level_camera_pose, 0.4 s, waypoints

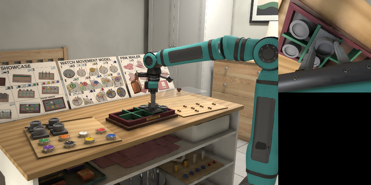R 75 398 1408, 0 100 0, -9 0 -100, 47. Base. Camera 485, 0 23 97, 100 -1 0
R519600602500600500491500400047 B500500500

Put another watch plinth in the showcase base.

R519605602500600500491500400043
